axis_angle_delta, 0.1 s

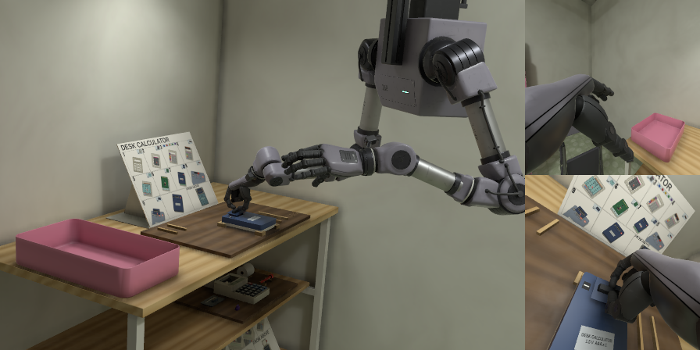R 412 -410 843, 2 -2 -100, 57 -82 3, 0, tips 15 36 109, 22 56 110, 5 45 63, -12 43 57, -28 40 52. L 436 250 1125, 61 -53 -59, -79 -33 -52, 96, tips 15 12 123, 26 -105 124, 5 -106 125, -16 -106 122, -40 -102 103. Base. Camera 955 1629 1433, -29 -93 -21, -96 28 7

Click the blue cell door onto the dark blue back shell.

right position: 0.0 0.0 -0.4; gripper: 0.0; thumb: 0.2 1.3 -0.7; index: -0.1 -1.3 -0.8; middle: 0.0 0.0 0.1; ring: 0.0 -0.1 0.1; little: 0.0 0.0 0.0
left position: 0.0 0.0 0.0
base: 0.0 0.0 0.0
